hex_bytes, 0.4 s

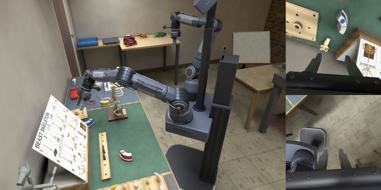R 238 456 1538, -1 100 1, 28 0 96, 28. L -450 686 1041, -44 85 -30, 56 -1 -83, 62. Base. Camera 849, -2 51 86, 100 5 0

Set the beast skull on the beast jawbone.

8007FC7FF800800800BE57426DECD3A61626B356FE800800800
